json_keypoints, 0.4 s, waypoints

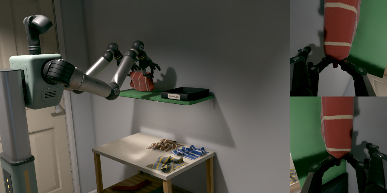R 765 -130 479, 51 14 -85, 85 4 52, 0, tips 0 -8 145, 23 77 145, 0 10 147, -23 77 145. L 767 76 474, 50 -14 -85, -86 0 -51, 0, tips 0 3 143, 23 -78 145, 0 -14 144, -23 -78 145. Base. Camera -607 -1594 701, 66 73 -18, 74 -67 -6
{"right": {"points": [703.7, -146.5, 580.2, 756.7, -130.5, 473.3, 774.1, -129.8, 484.0], "thumb": [0.0, -7.7, 144.6], "index": [23.0, 77.5, 145.2], "middle": [0.0, 10.5, 147.0], "ring": [-23.0, 77.2, 144.9]}, "left": {"points": [706.7, 91.8, 576.3, 758.7, 75.6, 468.9, 775.9, 75.6, 479.1], "thumb": [0.0, 3.4, 142.9], "index": [23.0, -77.6, 144.8], "middle": [0.0, -13.6, 144.5], "ring": [-23.0, -77.6, 144.9]}, "base": [0.0, 0.0, 0.000]}

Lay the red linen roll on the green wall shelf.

{"right": {"points": [716.3, -146.6, 573.6, 763.1, -130.6, 463.8, 780.7, -129.9, 473.2], "thumb": [0.0, 14.4, 132.1], "index": [23.0, 78.0, 145.0], "middle": [0.0, -24.9, 125.0]}, "left": {"points": [719.5, 92.3, 569.9, 765.0, 75.2, 459.8, 782.8, 75.2, 468.9], "thumb": [0.0, -14.8, 132.0], "index": [23.0, -77.7, 144.7], "middle": [0.0, 13.9, 129.8], "ring": [-23.0, -77.9, 144.7]}}
